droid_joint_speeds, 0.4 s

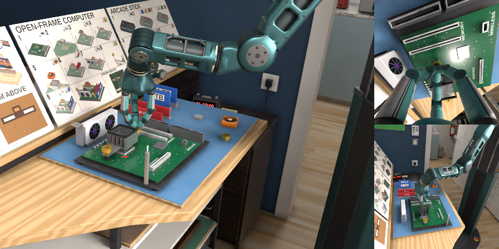R joints 4 24 72 -38 -84 -108, 532 -96 90, -1 0 -100, -24 97 0, 0, tips 0 -7 153, 7 4 153, -7 4 153. Torso joints 825. Base. Camera 478 946 563, -8 -91 -41, -100 5 7

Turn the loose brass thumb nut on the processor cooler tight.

[0.25, -0.30, 0.45, 1.10, 0.84, -2.18, 1.00, 0.000, 0.000, 0.000, 0.000, 0.000, 0.000, 0.000, 0.000, 0.000, 0.000, 0.000, 0.000, 0.000]
